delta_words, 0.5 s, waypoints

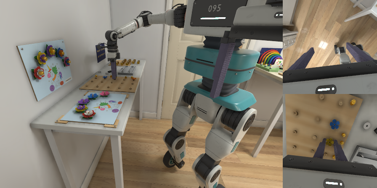R -180 322 906, 0 100 0, -2 0 100, 31. L 212 135 227, 0 100 0, -54 0 84, 128. Base. Camera 352, 1 45 89, 100 -2 0

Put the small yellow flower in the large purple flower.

R left 12 up 42 near 48 cw 6 close 3 B500500500
